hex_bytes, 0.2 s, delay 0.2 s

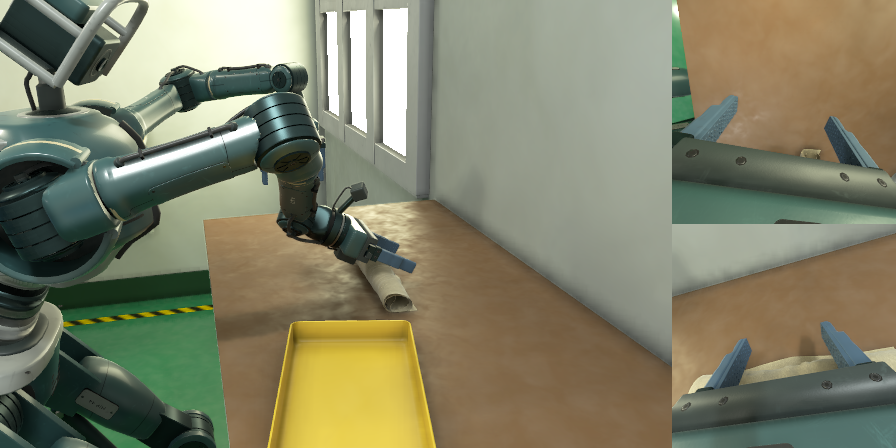R 107 419 1083, 87 46 19, 21 1 -98, 88. L -100 328 1334, 0 100 0, 98 0 20, 110. Base. Camera 1266, -1 31 95, 100 2 0

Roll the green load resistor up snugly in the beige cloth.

7EF80774E80080080032D800800800800800800000800800800
